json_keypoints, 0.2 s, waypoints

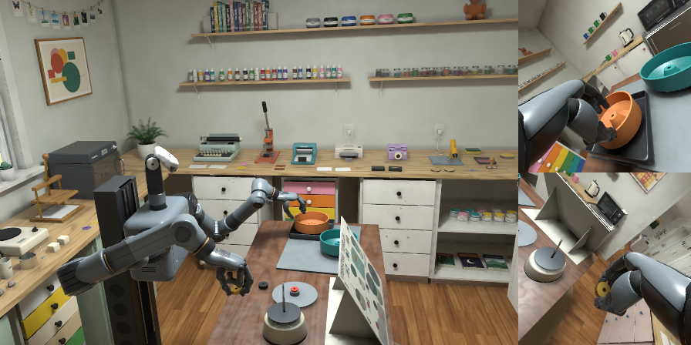R 442 -460 266, 12 -6 -99, 99 11 11, 22, tips 16 26 124, 25 65 124, 6 63 124, -14 43 56. L 550 391 122, 34 15 -93, -86 -36 -37, 40, tips 17 -18 124, 26 -75 125, 6 -75 125, -15 -75 121. Base. Camera 688 -1488 943, -15 94 -31, 99 15 -5
{"right": {"points": [427.1, -452.1, 384.5, 421.0, -462.0, 263.3, 462.6, -457.2, 268.1], "thumb": [16.5, 25.8, 123.6], "index": [25.2, 65.5, 124.2], "middle": [5.6, 63.3, 124.2], "ring": [-13.6, 43.1, 56.0]}, "left": {"points": [509.4, 374.0, 234.0, 524.1, 380.7, 111.4, 575.4, 402.1, 133.3], "thumb": [17.1, -18.4, 123.9], "index": [26.1, -74.8, 124.6], "middle": [5.6, -74.6, 124.5], "ring": [-15.1, -75.1, 121.0]}, "base": [0.0, 0.0, 0.000]}

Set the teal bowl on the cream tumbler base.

{"right": {"points": [427.1, -451.8, 384.5, 428.1, -461.0, 264.0, 455.3, -457.9, 267.2], "thumb": [18.7, 41.8, 119.6], "index": [24.2, 54.7, 120.7], "middle": [5.6, 57.6, 122.2], "ring": [-13.5, 43.1, 56.0]}, "left": {"points": [524.0, 349.7, 248.3, 541.5, 355.4, 126.0, 593.8, 373.3, 148.9], "thumb": [17.2, -18.5, 124.0], "index": [26.5, -74.9, 123.9], "middle": [5.6, -74.8, 124.6], "ring": [-15.6, -75.1, 120.9]}, "base": [-0.2, 0.0, 0.000]}
